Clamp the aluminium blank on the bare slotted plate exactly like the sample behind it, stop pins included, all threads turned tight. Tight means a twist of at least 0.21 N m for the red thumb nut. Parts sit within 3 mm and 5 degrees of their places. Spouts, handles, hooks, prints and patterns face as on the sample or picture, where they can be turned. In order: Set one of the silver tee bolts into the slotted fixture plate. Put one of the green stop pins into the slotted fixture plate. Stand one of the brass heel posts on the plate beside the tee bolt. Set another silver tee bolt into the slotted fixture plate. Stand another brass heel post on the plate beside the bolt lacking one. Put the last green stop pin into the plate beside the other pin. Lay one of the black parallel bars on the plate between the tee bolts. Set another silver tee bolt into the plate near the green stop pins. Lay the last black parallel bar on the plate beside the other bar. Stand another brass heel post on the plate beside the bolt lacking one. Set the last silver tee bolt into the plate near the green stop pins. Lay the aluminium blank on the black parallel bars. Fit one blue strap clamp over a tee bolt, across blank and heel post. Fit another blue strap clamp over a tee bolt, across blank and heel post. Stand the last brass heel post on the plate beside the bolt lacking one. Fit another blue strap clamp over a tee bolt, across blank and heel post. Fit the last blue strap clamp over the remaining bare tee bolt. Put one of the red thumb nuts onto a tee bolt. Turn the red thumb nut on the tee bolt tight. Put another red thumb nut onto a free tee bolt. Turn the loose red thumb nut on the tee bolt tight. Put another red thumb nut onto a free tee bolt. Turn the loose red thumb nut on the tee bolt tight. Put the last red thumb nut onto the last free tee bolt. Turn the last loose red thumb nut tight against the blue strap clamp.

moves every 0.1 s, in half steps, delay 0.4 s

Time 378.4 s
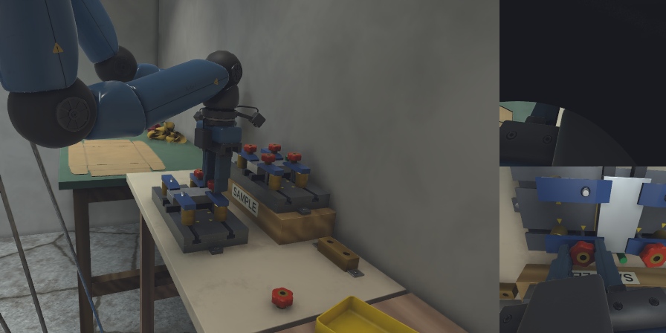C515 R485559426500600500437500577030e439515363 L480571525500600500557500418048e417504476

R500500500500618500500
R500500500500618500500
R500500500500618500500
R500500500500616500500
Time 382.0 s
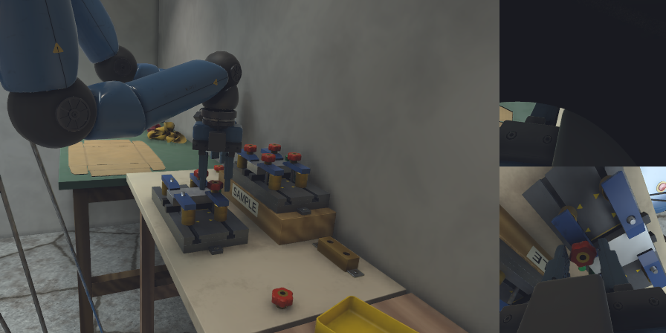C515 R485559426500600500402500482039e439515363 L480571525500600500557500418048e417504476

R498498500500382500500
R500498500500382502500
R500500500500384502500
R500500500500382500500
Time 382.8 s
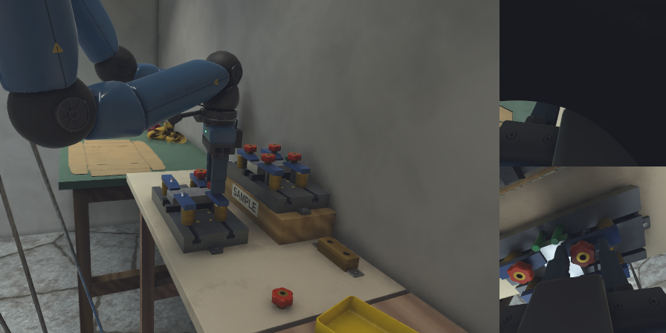C515 R485559426500600500529500404039e439515363 L480571525500600500557500418048e417504476

R500498500500382500500
R500498500500382500500
R498500500500382500500
R498500500500382500500
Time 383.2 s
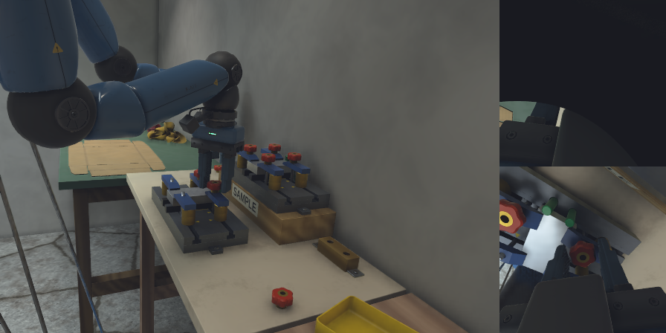C515 R485560426500600500596500473039e439515363 L480571525500600500557500418048e417504476

R500500500500384500500
R500500500500384500500
R500500498500382500500
R500498498500382500500
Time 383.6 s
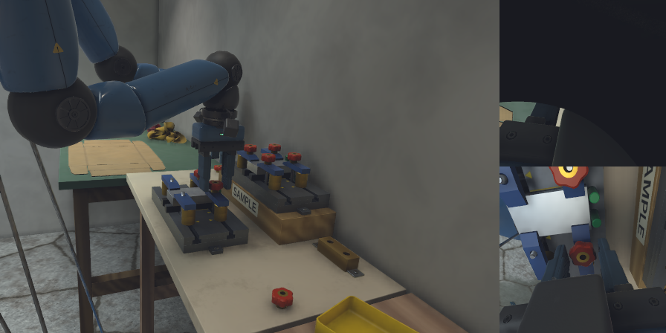C515 R486559426500600500587500549039e439515363 L480571525500600500557500418048e417504476

R500498500500384500500
R500500500500390500461
R500500500500432500500
R500500500500484500500
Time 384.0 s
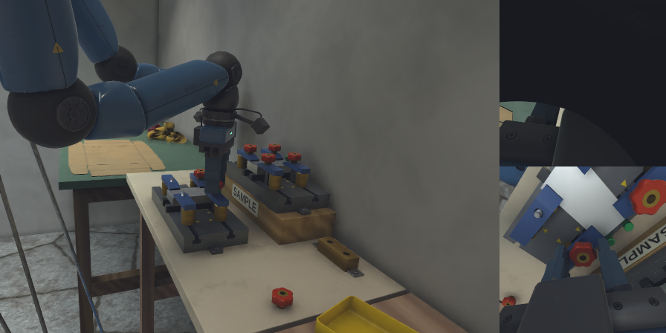C515 R485560426500600500505500600039e439515363 L480571525500600500557500418048e417504476

R500500500500544500500
R500500500500594500500
R500500500500614500500
R500500500500618500500
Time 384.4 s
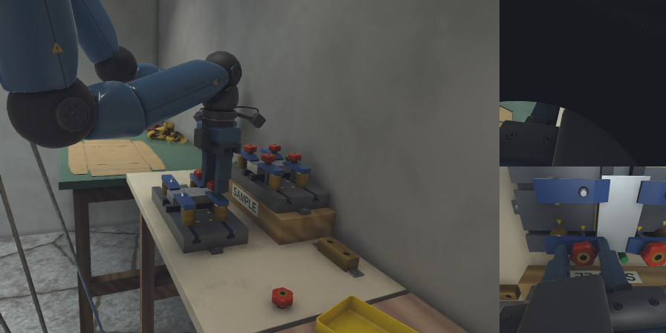C515 R485559426500600500436500577033e439515363 L480571525500600500557500418048e417504476

R500500500500618500500
R500500500500618498500
R500500500500618498500
R500500500500616500500
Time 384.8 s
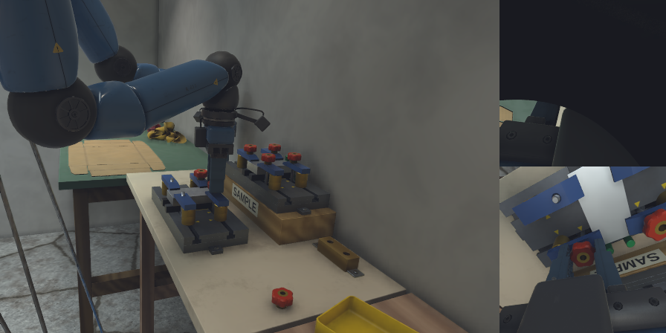C515 R485560426500600500477500597030e439515363 L480571525500600500557500418048e417504476

R500500500500616500500
R500500500500618500500
R500500500500618500500
R500500498500618500500
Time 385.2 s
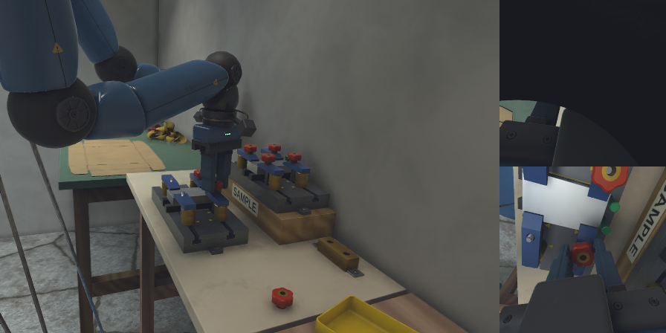C515 R485560426500600500571500571030e439515363 L480571525500600500557500418048e417504476

R500500498500618498500
R500500500500618500500
R500500500500618500500
R500500500500616500500
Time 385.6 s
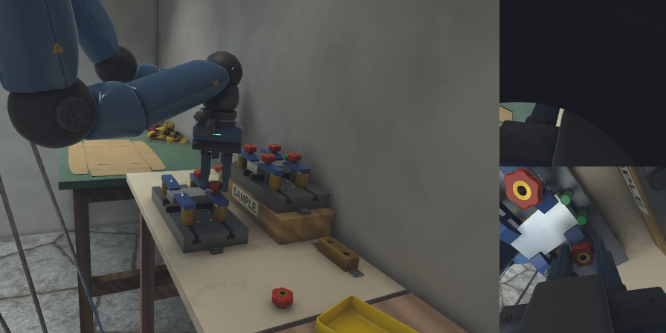C515 R485560426500600500599500489030e439515363 L480571525500600500557500418048e417504476

R500500500500616500500
R498500500500618500500
R498500500500618500500
R500500500500618500500
